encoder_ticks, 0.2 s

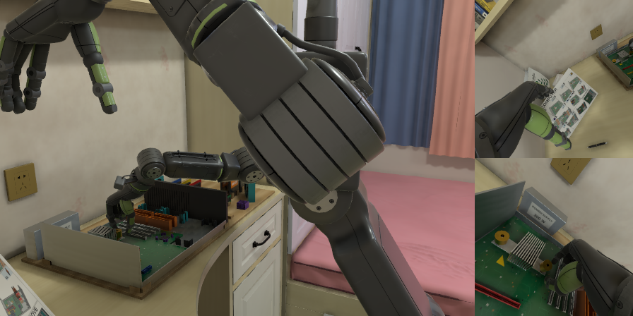R joints 36 14 -48 86 5 -80 56, 554 -85 58, 0 0 -100, 98 -19 0, 18, tips 15 25 124, 15 70 125, 7 44 74, -10 40 66, -22 39 59. L joints 89 104 -40 120 104 -96 22, 284 428 474, 0 -2 -100, -100 0 0, 96, tips 15 12 123, 21 -106 124, 4 -106 125, -13 -107 122, -28 -104 102. Torso joints 457. Base. Camera -54 852 531, 27 -93 -25, -96 -28 -1
2462,2208,1504,3025,2106,1138,2685,18,15,25,124,15,70,125,7,44,74,-10,40,66,-22,39,59,3056,3226,1595,3415,3233,954,2297,96,15,12,123,21,-106,124,4,-106,125,-13,-107,122,-28,-104,102,457,0,0,2048

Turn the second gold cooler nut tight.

2493,2167,1502,2954,2102,1156,2678,17,15,24,124,15,69,125,7,44,74,-10,40,66,-21,39,59,3056,3229,1590,3411,3232,958,2290,96,15,12,123,21,-106,124,4,-106,125,-13,-107,122,-28,-104,102,457,0,0,2048
